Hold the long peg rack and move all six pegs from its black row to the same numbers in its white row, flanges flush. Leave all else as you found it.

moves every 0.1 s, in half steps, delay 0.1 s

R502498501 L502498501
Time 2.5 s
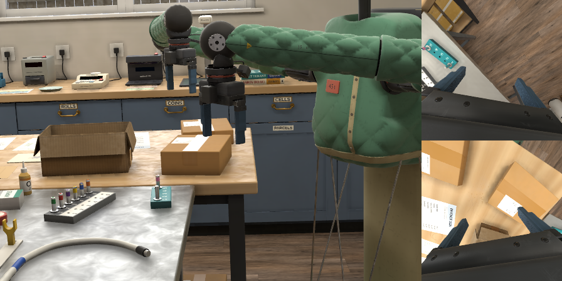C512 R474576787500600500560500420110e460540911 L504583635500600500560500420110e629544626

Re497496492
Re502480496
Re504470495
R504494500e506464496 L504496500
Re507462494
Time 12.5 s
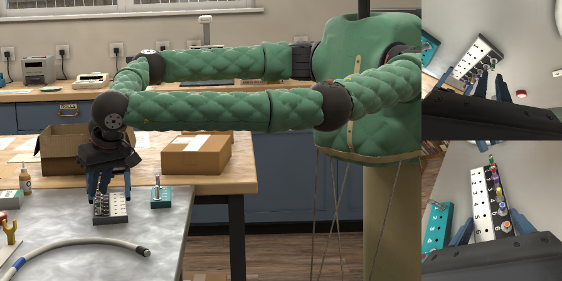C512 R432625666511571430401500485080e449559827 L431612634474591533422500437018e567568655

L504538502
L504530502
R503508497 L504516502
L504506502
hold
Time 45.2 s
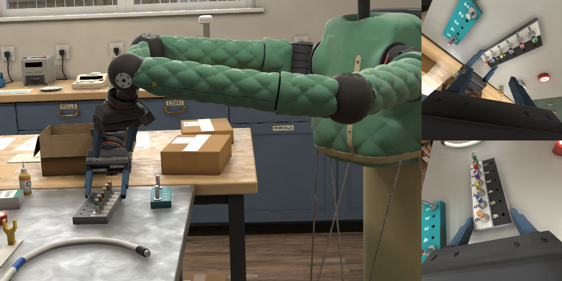C512 R428626674494570429400500509080e449544832 L437594661473591533422500437080e577562647

R485496509502536501500e507492470
R485496509502532501500 L504496502
R495496506502520501500
R500496504
hold
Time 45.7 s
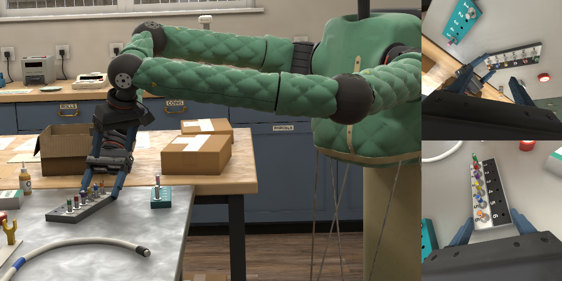C512 R423626676474570434407500536080e451536829 L436594661474591533422500437080e577562646

hold
hold
hold
R504498502500500500515
hold
hold
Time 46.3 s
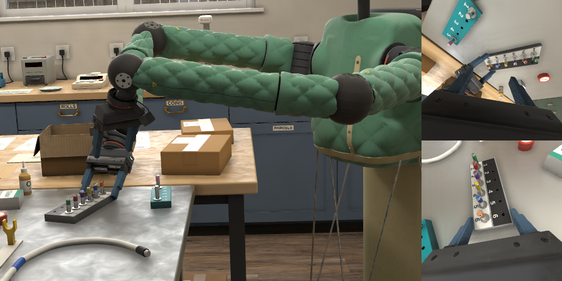C512 R423626676474570434407500536083e451537830 L437594661473591533422500437080e578562646

hold
R505486509
R511464520
R516436533500500500506e503472519
R521414540e506458531
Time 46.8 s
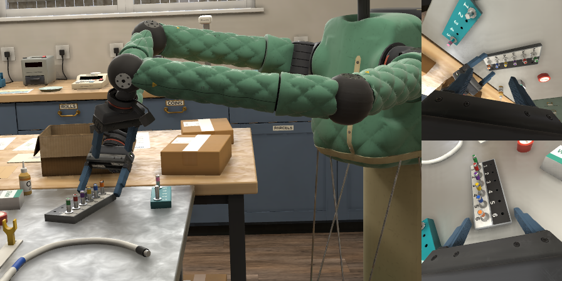C512 R424623678474570434407500536095e451535832 L436594661474591533422500437080e577562646

R519398540500500500512e507456534
R515398529e508462526
R511402520503500499503e509466515
R508426512503500499500e506480505
R504450506e503490497
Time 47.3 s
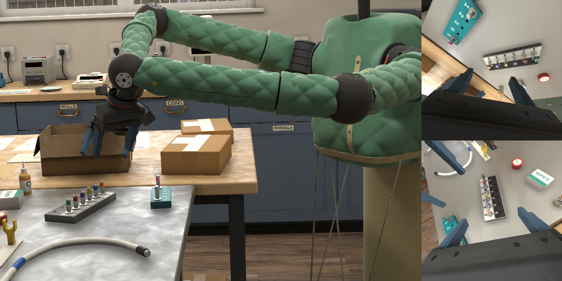C512 R427599686474571434407500536110e453521843 L437594661473591533422500437080e578562646

R503476503e499504488
hold
hold
hold
hold
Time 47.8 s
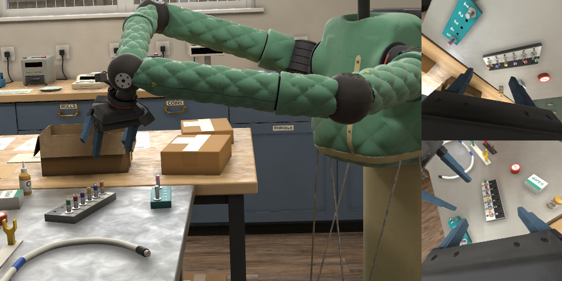C512 R427593687474571434407500536110e454518845 L436594661474591533422500437080e577562647

hold
hold
hold
hold
hold
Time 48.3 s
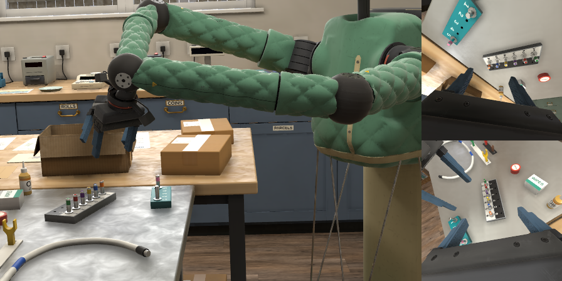C512 R428593687474571434407500536110e454518845 L436594661474591533422500437080e577562647

done
